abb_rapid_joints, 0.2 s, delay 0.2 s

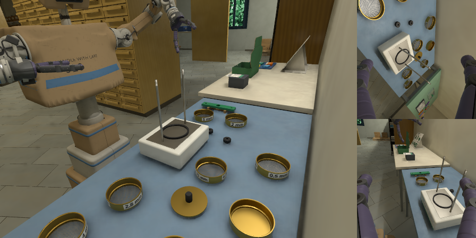R joints 15 47 26 137 -64 31 172, 311 -182 365, 25 97 -7, 97 -25 1, 126, tips 0 -74 146, 0 74 147. L joints 6 110 31 124 -56 22 -44, 404 339 390, 62 -37 -69, 71 -9 69, 126, tips 0 75 146, 0 -74 147. Torso joints 453. Base. Camera 932 -505 461, -52 73 -44, 83 55 -6
T_ROB_R: MoveAbsJ [14.7,47.3,26.3,136.9,-64.2,31.4,171.6], vmax, fine, tool0;
T_ROB_R: g_MoveTo 126.1;
T_ROB_R: Set_thumb [0.0,-74.4,146.1];
T_ROB_R: Set_index [0.0,73.6,146.7];
T_ROB_L: MoveAbsJ [6.0,110.4,30.6,124.0,-56.4,22.3,-44.4], vmax, fine, tool0;
T_ROB_L: g_MoveTo 126.1;
T_ROB_L: Set_thumb [0.0,74.6,146.0];
T_ROB_L: Set_index [0.0,-74.1,146.5];
Set_torso [452.8];
Set_base [0.0,0.0,0.0];

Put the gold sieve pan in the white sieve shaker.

T_ROB_R: MoveAbsJ [14.6,47.3,26.3,136.9,-64.2,31.3,171.5], vmax, fine, tool0;
T_ROB_L: MoveAbsJ [10.6,94.3,23.5,115.5,-56.3,11.5,-6.6], vmax, fine, tool0;
